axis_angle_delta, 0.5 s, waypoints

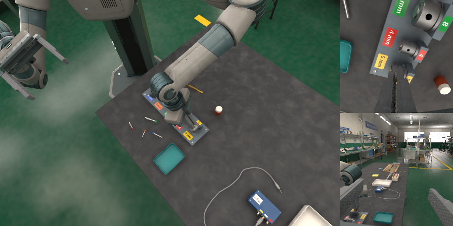R 573 -49 364, 65 76 -7, 75 -65 -14, 128. L 626 369 69, 12 32 -94, -94 34 0, 5. Camera 891 339 793, -40 -7 -91, 1 100 -8

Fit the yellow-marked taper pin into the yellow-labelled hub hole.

right position: 0.0 0.0 0.0; rotation: 0.45 -0.89 -0.03 0.1
left position: -0.1 0.0 -0.7; gripper: 0.0
